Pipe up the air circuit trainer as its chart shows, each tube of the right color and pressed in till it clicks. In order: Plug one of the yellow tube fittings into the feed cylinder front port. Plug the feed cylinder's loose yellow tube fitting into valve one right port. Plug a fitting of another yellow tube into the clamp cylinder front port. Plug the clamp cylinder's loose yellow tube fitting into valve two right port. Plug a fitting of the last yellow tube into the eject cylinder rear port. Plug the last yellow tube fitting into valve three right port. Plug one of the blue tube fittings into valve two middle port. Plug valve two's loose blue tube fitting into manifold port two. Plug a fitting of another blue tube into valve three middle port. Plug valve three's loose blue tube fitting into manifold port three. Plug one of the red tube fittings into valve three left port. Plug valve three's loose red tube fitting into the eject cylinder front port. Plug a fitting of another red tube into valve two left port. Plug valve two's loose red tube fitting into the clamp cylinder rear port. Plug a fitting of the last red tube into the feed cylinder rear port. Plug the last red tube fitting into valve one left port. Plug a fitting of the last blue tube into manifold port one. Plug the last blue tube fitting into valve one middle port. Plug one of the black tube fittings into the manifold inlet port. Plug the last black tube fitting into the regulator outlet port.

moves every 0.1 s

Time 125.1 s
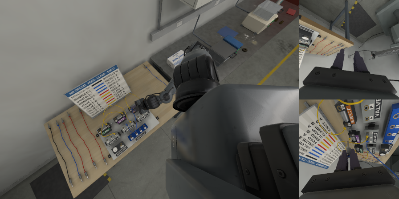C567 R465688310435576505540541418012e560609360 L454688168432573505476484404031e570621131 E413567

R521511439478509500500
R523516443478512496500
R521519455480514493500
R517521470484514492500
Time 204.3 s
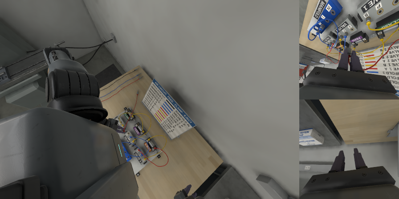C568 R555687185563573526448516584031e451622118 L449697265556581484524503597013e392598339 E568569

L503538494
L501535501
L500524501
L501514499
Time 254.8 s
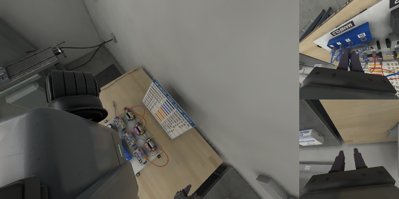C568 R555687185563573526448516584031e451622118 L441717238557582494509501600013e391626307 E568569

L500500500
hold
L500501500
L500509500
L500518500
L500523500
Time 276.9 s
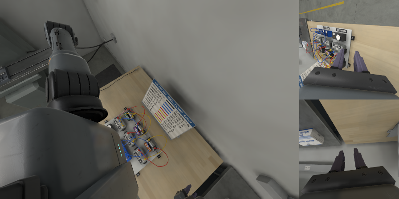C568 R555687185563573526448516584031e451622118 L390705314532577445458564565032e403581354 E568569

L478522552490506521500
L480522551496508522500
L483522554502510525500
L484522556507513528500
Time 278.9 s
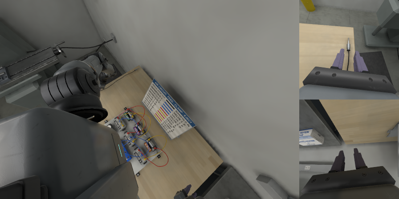C568 R555687184563573526448516584031e451622118 L369729361436569467454500589032e427617346 E568569

L488509493496501508500e519548457
L491515495
L492517497
L491511498
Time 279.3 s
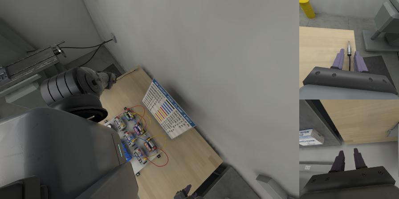C568 R555687184563573526448516584031e451622118 L365734359431563465455500589032e430632331 E568569

L494507498
hold
hold
hold
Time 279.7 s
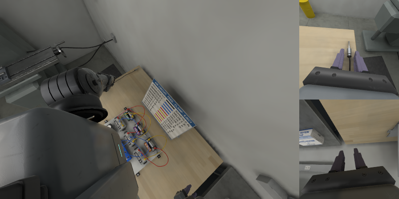C568 R555687185563573526448516584031e451622118 L363736358431563465455500589032e429633329 E568569

L500500501500500500468
hold
hold
hold
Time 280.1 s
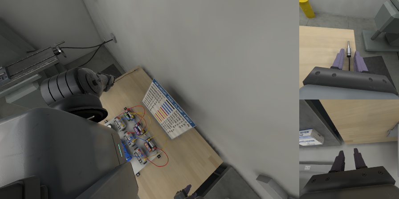C568 R555687185563573526448516584031e451622118 L363736358431563465455500589032e429633329 E568569

hold
hold
hold
hold
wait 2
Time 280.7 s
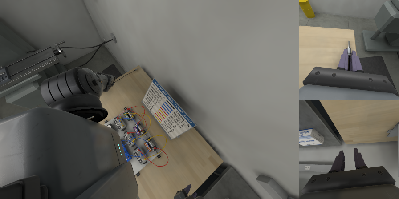C568 R555687185563573526448516584031e451622118 L363736358431563465455500589013e429633329 E568569

L497488501501500500500e506483524
L498476498499500500500e506467542
L500473489489501499500e501472532
L496477473480502498500e498485515
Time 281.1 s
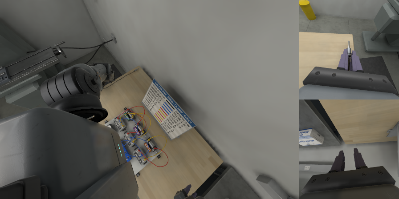C568 R555688185563573526448516584031e451622117 L362728357431562462455505589013e430624341 E568569

L493475458473502495500
L493468452469501492500
L495465449470501487500
L498465446473501484500
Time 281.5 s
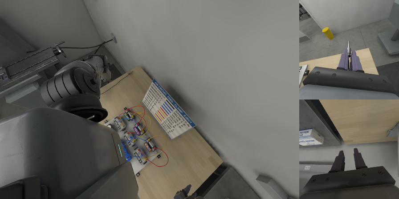C568 R555687185563573526448516584031e451622118 L360718339435550443460542582013e427614348 E568569

L503465447477500481500
L508467447481499477500
L513469447485498474500
L518471448489498472500
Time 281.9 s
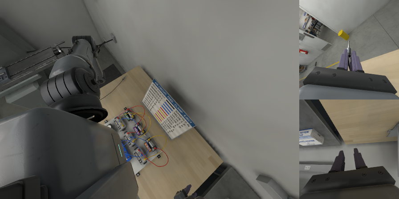C568 R555687185563573526448516584031e451622118 L362702313452547426483578561013e418594357 E568569

L523473449494497470500
L528475450498497469500
L532478451501497467500
L537482452504496465500
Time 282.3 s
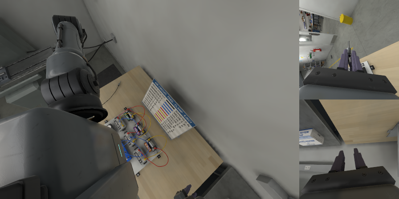C568 R555687185563573526448516584031e451622118 L374691291478560423519580556013e412576359 E568569

L541485455508495466500
L545488458510495466500
L548493461513496467500
L550497463516495469500e494535491
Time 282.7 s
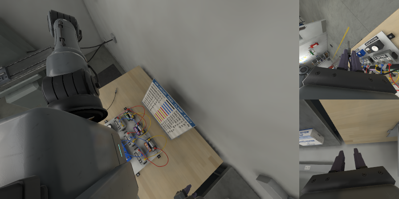C568 R555687185563573526448516584031e451622118 L392686272516571431551554567013e409576358 E568569

L552503466518494472500
L554509470520493475500
L553515472521492480500
L551520476521490485500
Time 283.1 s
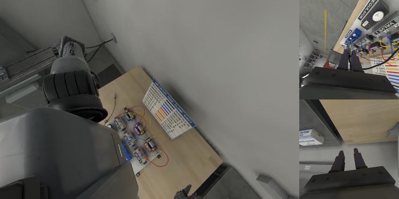C568 R555687185563573526448516584031e451622118 L412688259546574451558517580013e405599348 E568569

L544521482519489491500
L533523488515490496500
L518531495508494499500
L507538498503498500500
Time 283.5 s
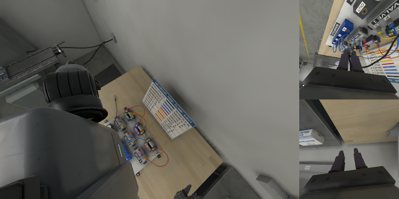C568 R555687184563573526448516584031e451622118 L430700252560577478546489588013e401617332 E568569

L506532494
L509521487
L509512490
L506507496
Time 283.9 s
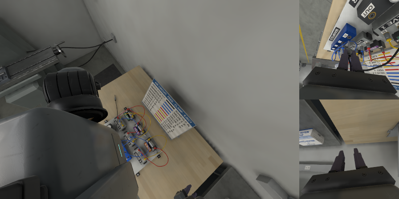C568 R555687184563573526448516584031e451622118 L433711248560577479546488588013e403623327 E568569

hold
hold
hold
hold
hold
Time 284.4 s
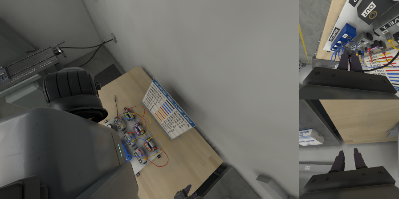C568 R555687185563573526448516584031e451622118 L434712248560577479546488588013e403623327 E568569

L501504500
L502507500
L502507499
L500506499
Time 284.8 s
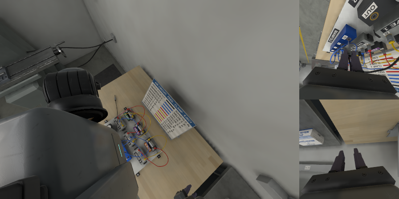C568 R555687185563573526448516584031e451622118 L434714248560577479546488588013e403624326 E568569

L499507500
L499507501
L500504500
hold
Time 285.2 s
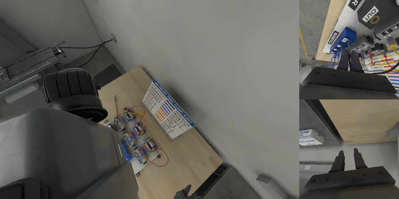C568 R555687185563573526448516584031e451622118 L434716248560577479546488588013e404625325 E568569

hold
L500500500
hold
L500503500
L500508500
L500509500
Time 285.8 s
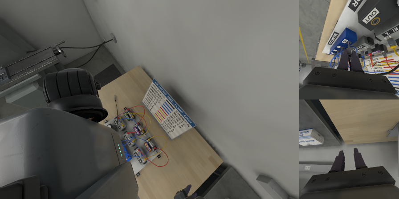C568 R555687185563573526448516584031e451622118 L434718248560577479546488588013e404626324 E568569

L500506500
hold
hold
hold
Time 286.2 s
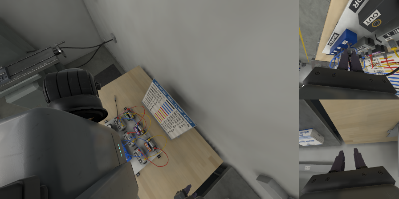C568 R555687185563573526448516584031e451622118 L434719248560577479546488588013e404626324 E568569

hold
hold
L501493500
L500485501
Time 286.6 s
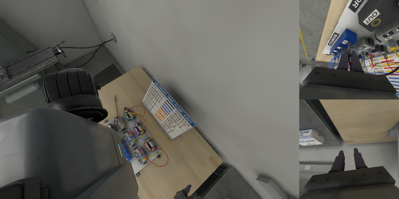C568 R555687184563573526448516584031e451622118 L434718248560578479546489588013e404625324 E568569

L499484501
L497493502500500499500
L498500501
L499503501
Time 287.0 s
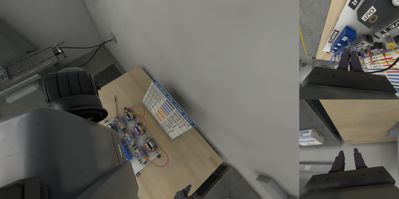C568 R555687185563573526448516584031e451622118 L433714249560577479546488588012e403624326 E568569

L501502499
L505501497
L516500491
L524500486
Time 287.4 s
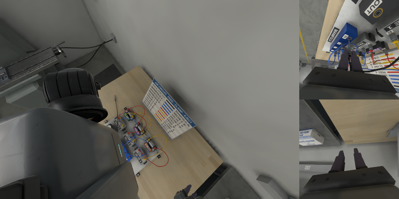C568 R555687185563573526448516584031e451622118 L438715246560577479546488588012e404625325 E568569

L518500489
L503499497
L484496509
L472494516e494489509
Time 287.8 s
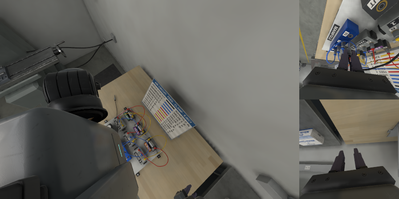C568 R555687185563573526448516584031e451622118 L437714247560577479546488588013e404625324 E568569

L479494512
hold
L503501498
L504502498
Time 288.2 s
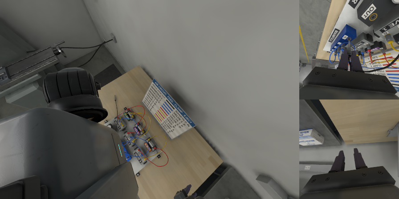C568 R555687185563573526448516584031e451622118 L434713248560577479546488588013e403624326 E568569

L503502499
hold
hold
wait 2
L499501501501500500500
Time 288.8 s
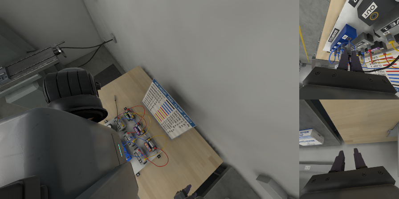C568 R555687185563573526448516584031e451622118 L434714248560577479546488588013e403624326 E568569

L499503501
L500505500
L500506500
L500507500
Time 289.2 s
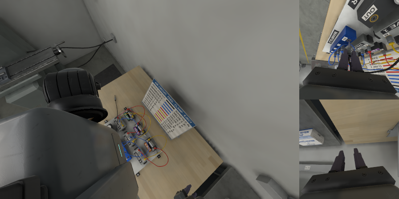C568 R555687185563573526448516584031e451622118 L434716248560577480546487588013e403625325 E568569

L500505500
hold
hold
hold
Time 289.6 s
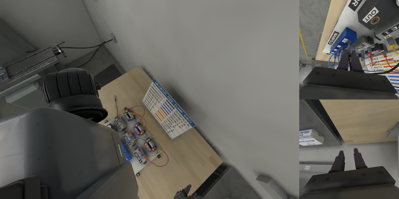C568 R555687185563573526448516584031e451622118 L434717248560577479546488588012e403625324 E568569

L501505501
L501509501
L501509501
L500509501
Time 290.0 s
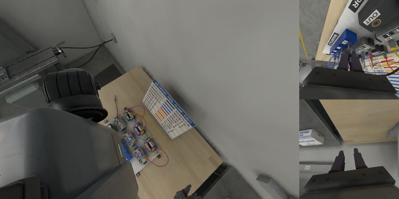C568 R555687185563573526448516584031e451622118 L434719248561577479546488588013e404626323 E568569

L500508501
hold
hold
L500504501501500501514
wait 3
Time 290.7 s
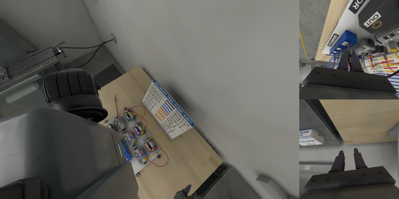C568 R555687185563573526448516584031e451622118 L434720248561576479545488588013e404626323 E568569

hold
hold
L499499499500500504500
L499498500499500510500
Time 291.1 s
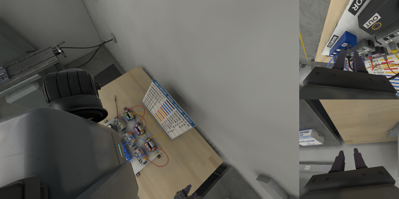C568 R555687185563573526448516584031e451622118 L434721248559578479546489588027e404626323 E568569

L499498501499500513500
L499498500499499515500
L499499500499499512500
L500499500
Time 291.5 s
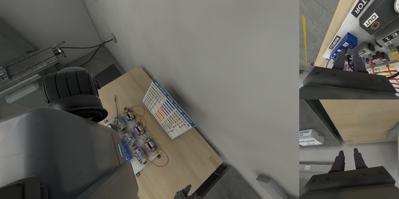C568 R555687185563573526448516584031e451622118 L434720249542588479546499589027e406624329 E568569

hold
hold
L500500500500500500474
hold
hold
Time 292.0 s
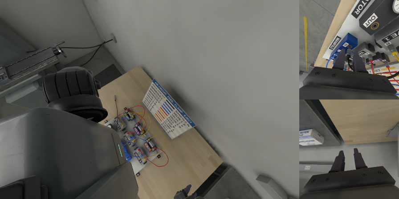C568 R555687185563573526448516584031e451622118 L434720249542588479546500589027e406623329 E568569

hold
hold
hold
hold
hold
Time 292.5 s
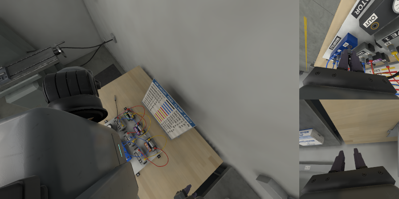C568 R555687185563573526448516584031e451622118 L434720249542588479546500589013e406623329 E568569

L500508500
L500522500
L500528501e508511492
L500524500
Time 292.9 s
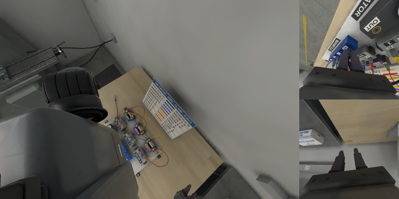C568 R555688185563573526448516584031e451622118 L434724248544587478546500589013e407625328 E568569

L500516500
hold
hold
L500508500501501502500
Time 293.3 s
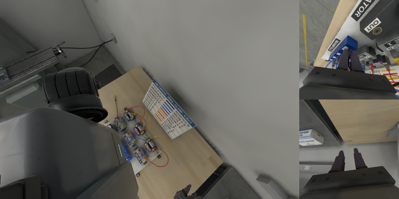C568 R555688185563573526448516584031e451622118 L434724248544587477546500589013e407625327 E568569

L500500500501500501500
L500499500500500500500
L500498500
hold
hold
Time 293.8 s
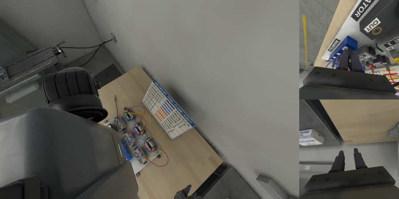C568 R555687185563573526448516584031e451622118 L433724249544587478546500589013e407625328 E568569

hold
hold
L500497499
hold
L499496499
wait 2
L500496499500500499518
hold
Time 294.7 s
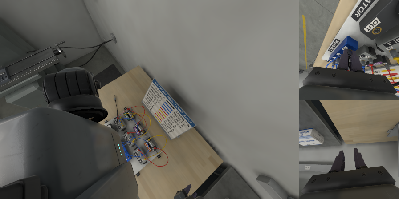C568 R555687185563573526448516584031e451622118 L433724249544587478546499589013e407625328 E568569

L500496499499500499500
hold
hold
L498501502
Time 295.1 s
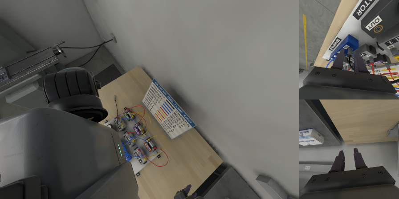C568 R555687185563573526448516584031e451622118 L433723248544587478546500589031e407625328 E568569

L498500502
L491489505
L482477510
L477471513
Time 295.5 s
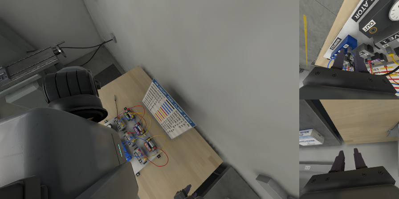C568 R555687185563573526448516584031e451622118 L429718250544587478546500589031e405621330 E568569

L478469511
L486466507
L495463504501500500500e496485511
L495473514506503505500
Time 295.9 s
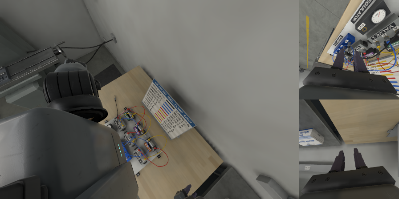C568 R555687185563573526448516584031e451622118 L423703254544587478546499589031e401613336 E568569

L491488530511506511500
L486496546516509517500
L485497556520511520500
L486499559522511522500
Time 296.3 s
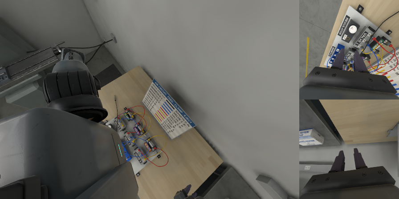C568 R555688185563573526448516584031e451622118 L418699272520598495558492581031e403603344 E568569

L487503560522511523500
L489507561522511523500
L492509559521511522500e510512500
L495509540515509515500e508516497
